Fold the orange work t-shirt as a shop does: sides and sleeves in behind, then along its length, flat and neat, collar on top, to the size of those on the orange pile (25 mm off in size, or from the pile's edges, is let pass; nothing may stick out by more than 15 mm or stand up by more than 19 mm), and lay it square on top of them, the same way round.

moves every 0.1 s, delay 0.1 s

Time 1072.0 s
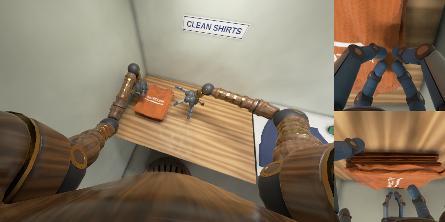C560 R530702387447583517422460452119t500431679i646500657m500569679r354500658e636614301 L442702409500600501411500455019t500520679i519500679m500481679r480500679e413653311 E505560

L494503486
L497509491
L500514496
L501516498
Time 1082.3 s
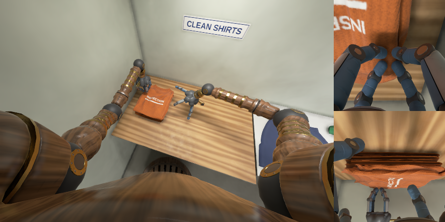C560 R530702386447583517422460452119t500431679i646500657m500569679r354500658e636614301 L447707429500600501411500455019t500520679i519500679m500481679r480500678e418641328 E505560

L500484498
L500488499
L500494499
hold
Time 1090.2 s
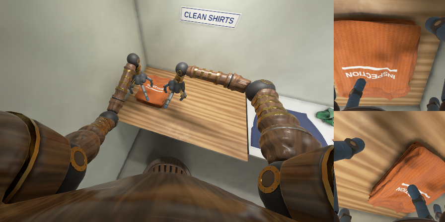C560 R512687396486599505413486547119t500431679i646500657m500570679r354500658e606601334 L444686415499600501411500455160t500590679i644500660m500411679r354500658e412647320 E505560

hold
hold
L501497496
hold
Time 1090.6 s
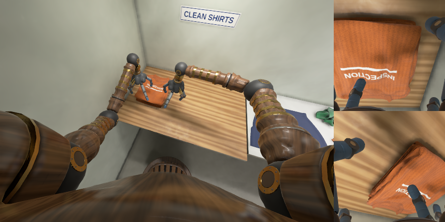C560 R513688396487599504413487547119t500431679i646500657m500570679r354500658e607601332 L444689415500600499411500455160t500590679i644500660m500410679r354500658e414646318 E505560

hold
hold
hold
hold
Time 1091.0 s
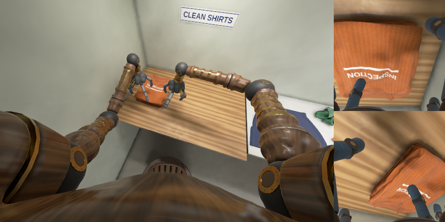C560 R512687397487599505413486547119t500431679i646500657m500570679r354500658e606601334 L444687415500600500411500455160t500590679i644500660m500410679r354500658e413647320 E505560

Rt500497500m500503500 Lt500503500m500497500
Rt500491500m500509500 Lt500508500m500491500
Rt500486500m500514500 Lt500510500m500486500
Rt500484500m500517500 Lt500513500m500484500
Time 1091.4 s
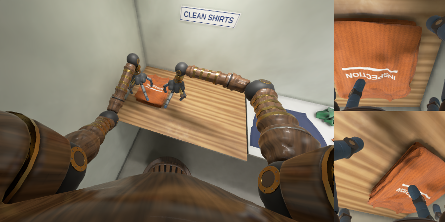C560 R513687396487599504413486547127t500427679i646500657m500573679r354500658e606601333 L444688415500600500411500455167t500594679i644500660m500407679r354500658e414647319 E505560

Rt500484500m500517500 Lt500508501m500489500
Rt500483500m500517500
Rt500483499m500517499 Lt500504499
Rt500486500m500515499
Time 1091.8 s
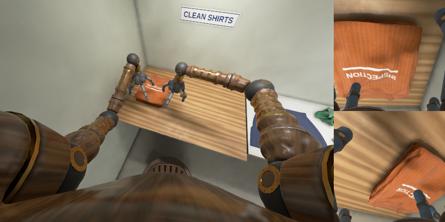C560 R513687396487599504413486547170t500405679i646500657m500594680r354500658e606601333 L444688415500600500411500455195t500606680i644500660m500390679r354500658e413647319 E505560

hold
hold
Rt500499500
hold
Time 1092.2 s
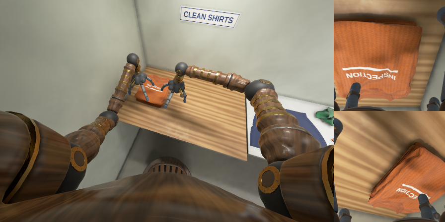C560 R513687396487599504413486547196t500391679i646500657m500609678r354500658e606601333 L444688415500600500411500455195t500609679i644500660m500390679r354500658e413647319 E505560

hold
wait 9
R501499498 L501499498
hold
R501499499
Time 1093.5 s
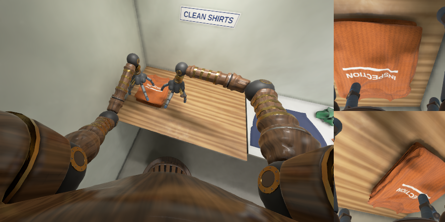C560 R513687396487599504413486547196t500390679i646500657m500610679r354500658e606601333 L444688415500600500411500455195t500609679i644500660m500390679r354500658e413647319 E505560

hold
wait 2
B496499500
B486498500
R501498497 B472496500
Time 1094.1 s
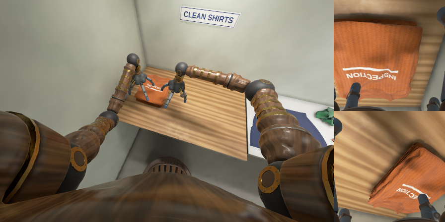C560 R513687396487599504413486547196t500390679i646500657m500610679r354500658e606601332 L444688415500600500411500455195t500609679i644500660m500390679r354500658e413647318 E505560

L501496495 B459495500
B450493500
B443492500
B440492500
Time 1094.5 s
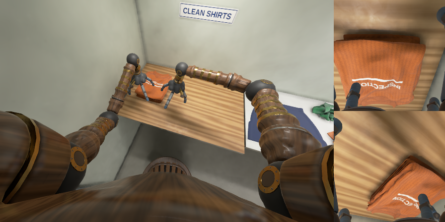C560 R513687395487599504413486547196t500390679i646500657m500610679r354500658e607601331 L444688413500600500411500455195t500609679i644500660m500390679r354500658e413647317 E505560

B441492500
B446492500
B453493500
B463495500
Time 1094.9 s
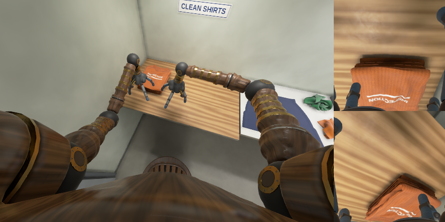C560 R513687397487599505413486547196t500390679i646500657m500610679r354500658e606601334 L444688415500600500411500455195t500609679i644500660m500390679r354500658e413647320 E505560

B474497500
B487499500
hold
hold
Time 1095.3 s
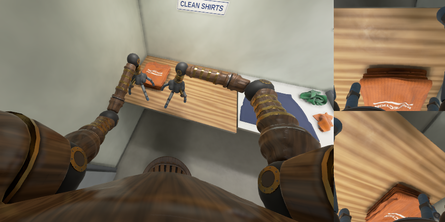C560 R513687398487599505413486547196t500390679i646500657m500610679r354500658e606601335 L444687416500600500411500455195t500609679i644500660m500390679r354500658e413647322 E505560

hold
hold
hold
hold
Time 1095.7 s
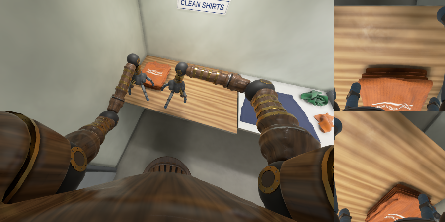C560 R513688396487599504413486547196t500390679i646500657m500610679r354500658e606601332 L444688415500600500411500455195t500609679i644500660m500390679r354500658e413647318 E505560

hold
hold
hold
hold
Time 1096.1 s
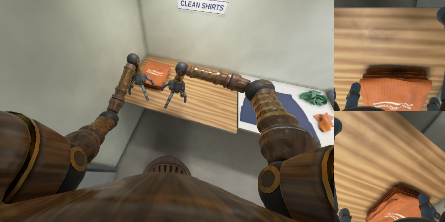C560 R513687396487599504413486547196t500390679i646500657m500610679r354500658e606601333 L444688415500600500411500455195t500609679i644500660m500390679r354500658e413647319 E505560

hold
hold
hold
hold
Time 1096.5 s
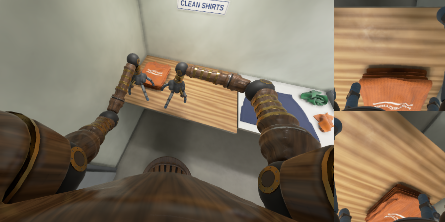C560 R513687396487599504413486547196t500390679i646500657m500610679r354500658e606601333 L444688415500600500411500455195t500609679i644500660m500390679r354500658e413647319 E505560

hold
hold
hold
hold
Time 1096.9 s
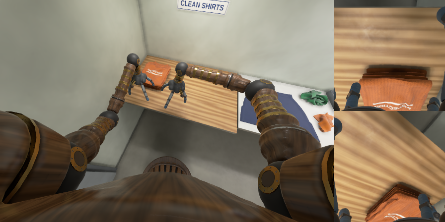C560 R513687396487599504413486547196t500390679i646500657m500610679r354500658e606601333 L444688415500600500411500455195t500609679i644500660m500390679r354500658e413647319 E505560

hold
hold
hold
hold
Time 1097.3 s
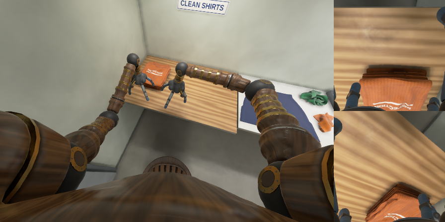C560 R513687396487599504413486547196t500390679i646500657m500610679r354500658e606601333 L444688415500600500411500455195t500609679i644500660m500390679r354500658e413647319 E505560

done
